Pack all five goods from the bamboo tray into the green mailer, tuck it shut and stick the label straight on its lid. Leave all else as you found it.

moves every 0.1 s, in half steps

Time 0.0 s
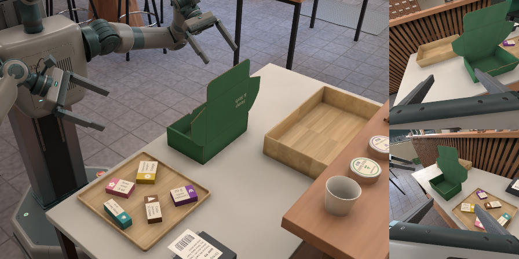C538 R437676503581556517504523403128e343685433 L528681599555557439423507437128e479706695

R497498499 L497498499
B498503500
B494513500
R498498504 B487525500
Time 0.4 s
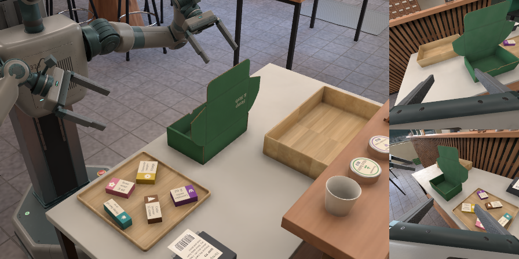C538 R437676504581556517504523403128e344685435 L528681600555557439423508437128e479706697

B481537499
L502500511 B476547499
B473554499
B471557500
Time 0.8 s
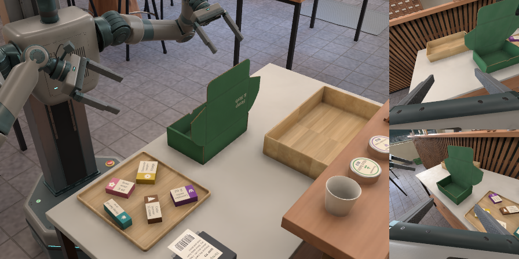C538 R444676524581556517504523403128e351685454 L535681620555557439423507437128e487706715

B471557500
B472554499
B476548499
B480538500
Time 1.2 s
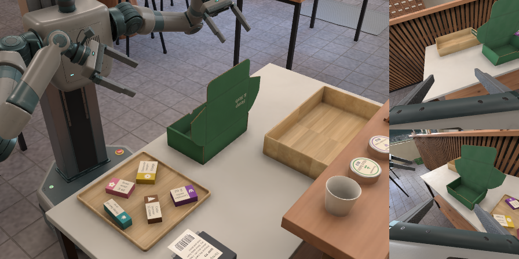C538 R454676550581556516504523403128e360685477 L546681645555557438422507437128e496706739

B486527500
B493514500
hold
hold
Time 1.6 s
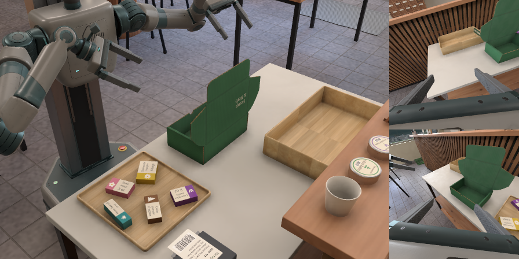C538 R456676555581556517504523403128e362685485 L548681650555557439422507437128e499706746

hold
hold
hold
hold
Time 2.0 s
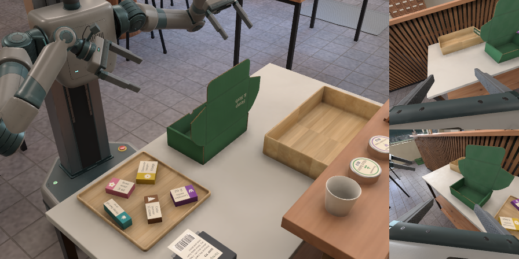C538 R456676555581556517504523403128e363685485 L548681651555557439422507437128e499706746

hold
R497500495500500500497
R499512477498500504500
R503528453495500510492
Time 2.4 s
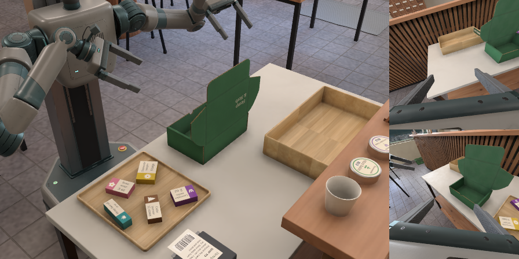C538 R456677553581557516504523403120e362685485 L548681650555557439422507437128e499706746

R506550417492502517500
R509566389489502524496
R510578369488502525500
R510582362487502528495
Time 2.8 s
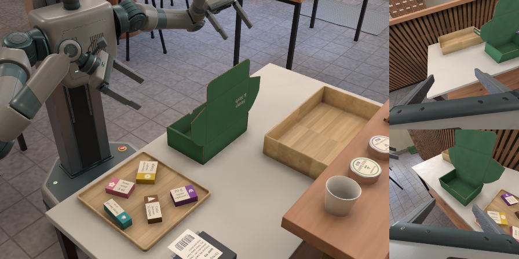C538 R458687537573567513501518402111e355688484 L548681650555557439422507437128e499706746

R511584359485504529500
R510582358485504529495
R508584359485504529500
R508582359485504529495
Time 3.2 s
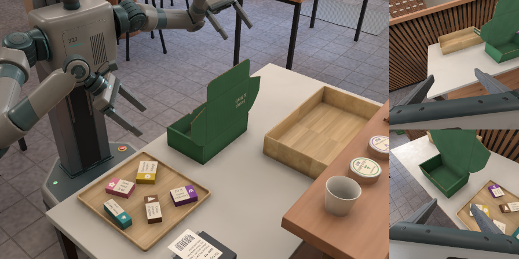C538 R461700516562578507498511401101e351690484 L548681650555557439422507437128e499706746

R508582359485504529500
R509578363485504529500
R508568380486502526500
R504554404489502519500
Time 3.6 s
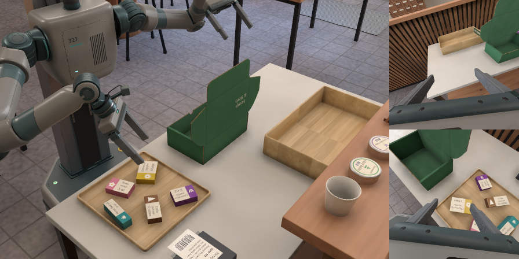C538 R462712495550586501496503400101e352691484 L548681650555557439422507437128e499706746

R503532438492502513500
R500516467494502506497
R498504487497502502497
hold
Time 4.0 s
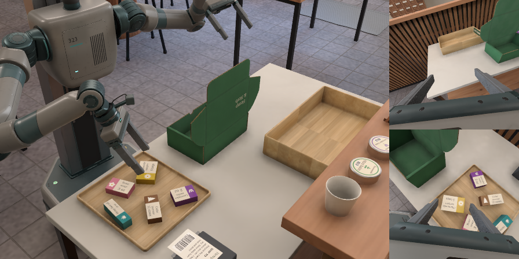C538 R463715490547588498495500400098e354690485 L548681650555557439422507437128e499706746

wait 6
R497496502
hold
hold
hold
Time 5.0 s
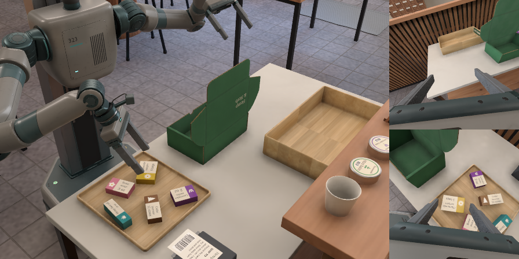C538 R463715490547588498494500400098e354690484 L548681650555557439422507437128e499706746

hold
R500514500
R504532499
R508550502
R511558502
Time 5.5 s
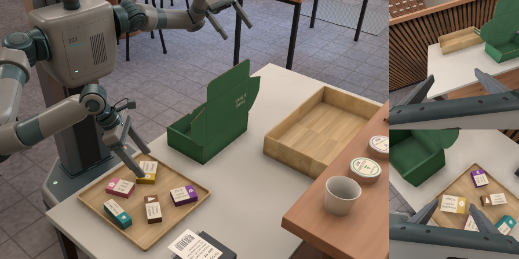C538 R464719490547588498495500400098e354692485 L548681650555557439422507437128e499706746

R511556502
R510550501
R506534501
hold
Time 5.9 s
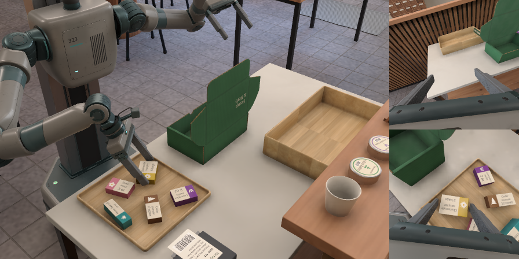C538 R465727490547588498495500400098e354696486 L548681650555557439422507437128e499706746

hold
R497500499500502500480
hold
hold
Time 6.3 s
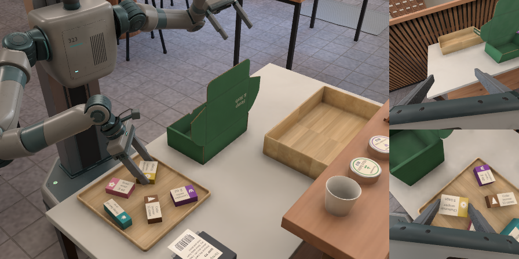C538 R465728490547588497494500400084e354697486 L548681650555557439422507437128e499706746

hold
R498494501
R499472503499500498494
R506444506499502498500
R526416519500510500500
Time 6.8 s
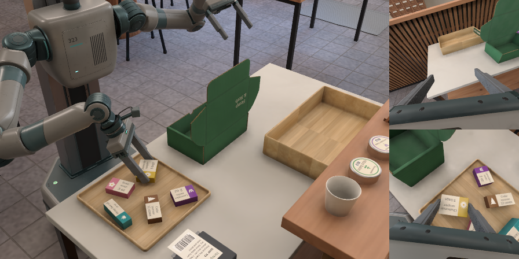C538 R466726490547588497494500400083e355695486 L548681650555557439422507437128e499706746

R550398537500518500500
R573390550500524500500
R584388560500528500500
R594398567500532500500
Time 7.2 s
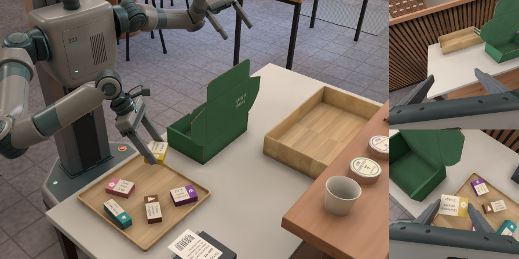C538 R475709496546588492483500401083e369687486 L548681650555557439422507437128e499706746

R600412576500534500500
R606438586499534498500
R611462593499534498500
R612488599499534498500
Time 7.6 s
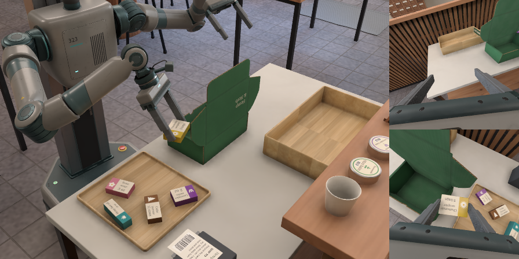C538 R491698508544589484466500406083e390677493 L548681650555557439422507437128e499706746

R612506601499534498500
R611518604499532498500
R611522604499532498500
R611524604499532498500
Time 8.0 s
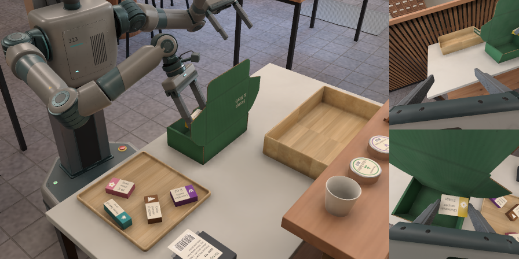C538 R506700522541589478451500413083e411674506 L548681650555557439422507437128e499706746

R607522602499530498500
R591520589499526498500
R570516571499520498500
R544508545499514498500
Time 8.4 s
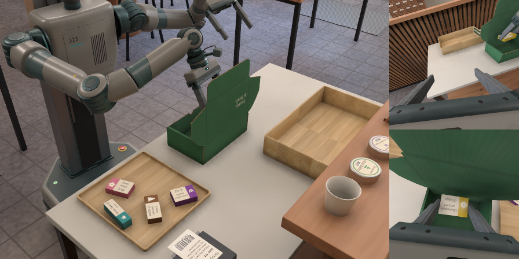C538 R523704537536589471438500421083e427672522 L548681650555557439422507437128e499706746

hold
hold
hold
hold
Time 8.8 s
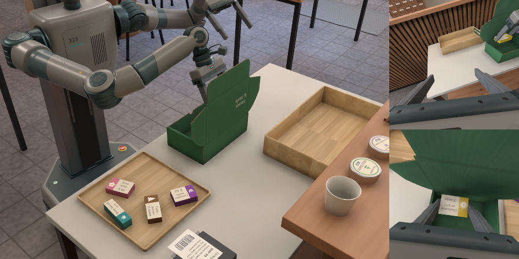C538 R527705541535588469435500424083e430672526 L548681650555557439422507437128e499706746

hold
R502518499
R504540495
R509572492
R511592491
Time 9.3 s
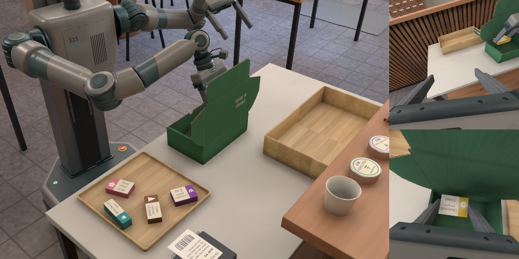C538 R528709541535588469435500424083e430674526 L548681650555557439422507437128e499706746

R511600491
R509594492
R506574494
R502554496
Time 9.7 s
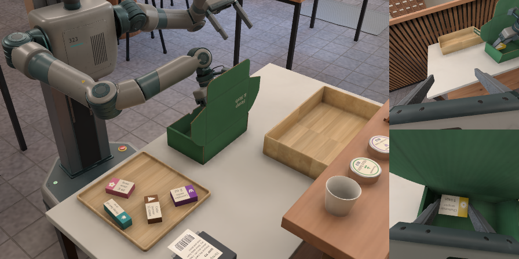C538 R530724539535588469435500424083e430683526 L548681650555557439422507437128e499706746

R499530498
R498516501500500500510
hold
R498500501
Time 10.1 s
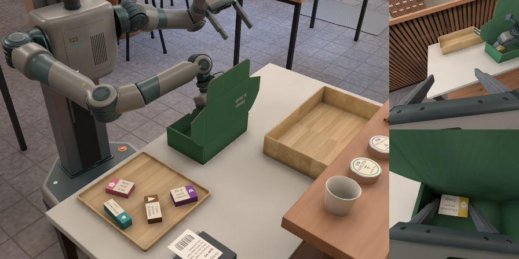C538 R530728539535588469435500424093e430685526 L548681650555557439422507437128e499706746

hold
R497492499
R497472499
R497444499
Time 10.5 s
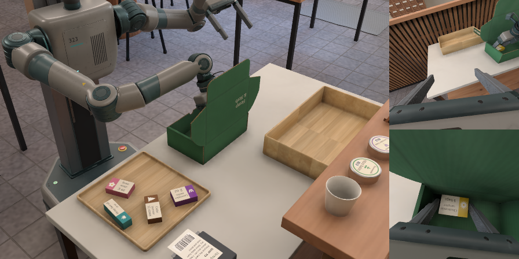C538 R530727539535588469435500424093e430685527 L548681650555557439422507437128e499706746

R496406501
R492380498500502500500
R467378483499512498500e499436491
R439394468500524500504e483438473
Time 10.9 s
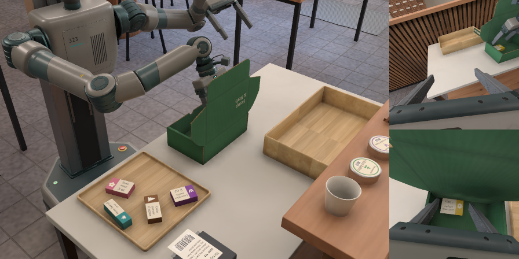C538 R528711538535588468433500426095e430675526 L548681650555557439422507437128e499706746

R410426449500536500500e460436450
R391454440500546500500e444420436
R381474432498550501500e435410433
R377484432498552501505e431404438
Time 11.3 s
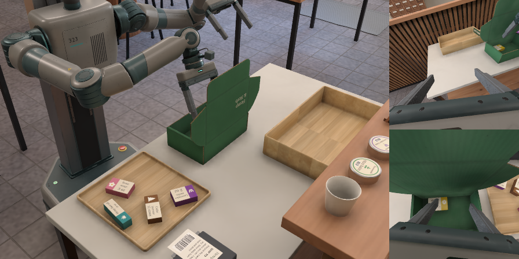C538 R513703529527588461418500443102e423665517 L548681650555557439422507437128e499706746

R376488431498552501500e425396444
R375492429501554502500e426396453
R380494423501554502500e426404460
R384498418501554502504e432424466
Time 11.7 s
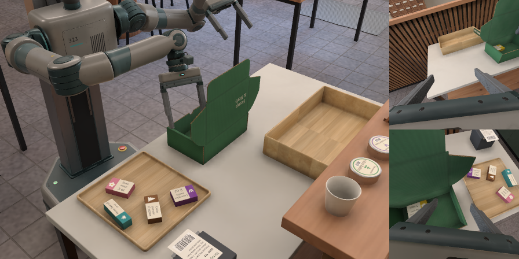C538 R495702518516587454405500467106e411649509 L548681650555557439422507437128e499706746

R396504410501552502500e440454467
R404508405501552502503e447470470
R416512397499552503500e454488473
R422516391498552501500e460494476
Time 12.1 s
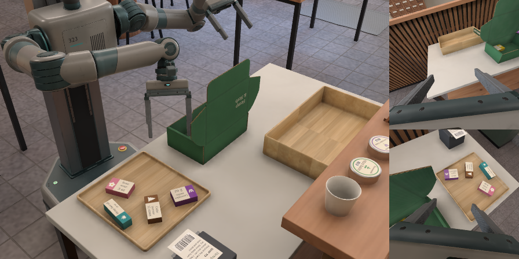C538 R481703503502588452400500494109e402643503 L548681650555557439422507437128e499706746

R427520388498552501500e465486482
R428520387498552501505e467490483
R430520386498552501500e472502483
R431522387500552500500e476512482
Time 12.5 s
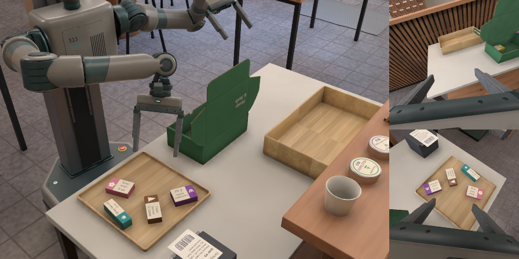C538 R472706488490587452402499519114e396641500 L548681650555557439422507437128e499706746

R432522385497552499500e478522481
R432522385497552499504
R431522387497552499500
R431520387497552499500
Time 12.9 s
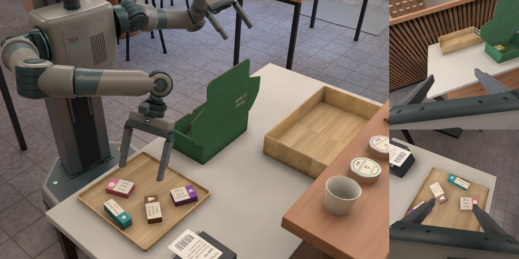C538 R461710468476587457412499548118e392645497 L548681650555557439422507437128e499706746

R432520389497552499500
R433522391498550501504
R439518403498544501500
R451514422498536501500
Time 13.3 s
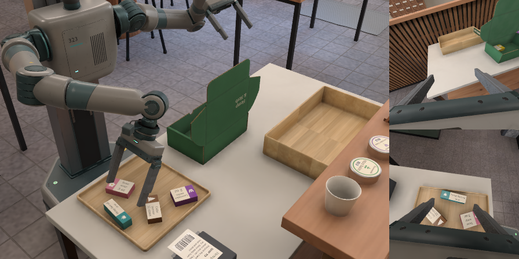C538 R453713454466587464426499567122e392650496 L548681650555557439422507437128e499706746

R467508450497524499500
hold
R491500489
hold
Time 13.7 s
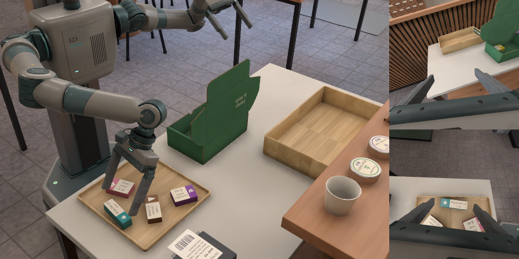C538 R449715447463587467433500575122e393652496 L548681650555557439422507437128e499706746

hold
hold
R494516499
R491532497
R487550494
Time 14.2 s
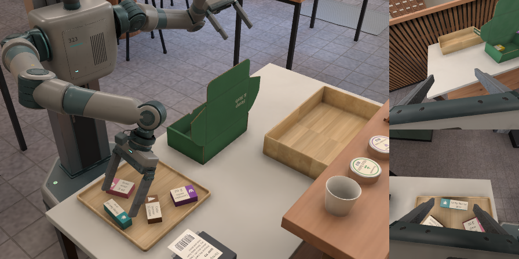C538 R449716447463587467433500575122e392653495 L548681650555557439422507437128e499706746

R486558493
R486556493
R488550493
R491534497
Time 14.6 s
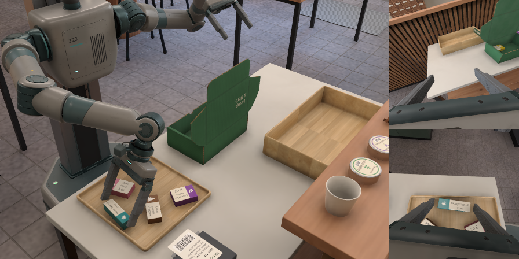C538 R447725446463587467433500575122e391657494 L548681650555557439422507437128e499706746

R493520497
hold
R497502499500500500471
hold
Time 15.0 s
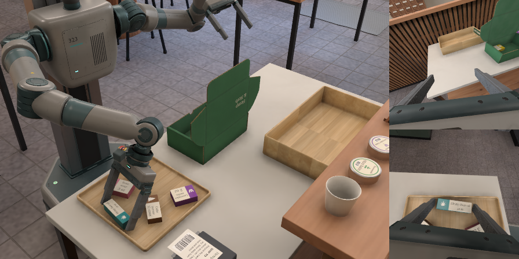C538 R446728445463587467433500575118e391659494 L548681650555557439422507437128e499706746

hold
hold
R497494502
R498474504500498500493
R499450510500494500500
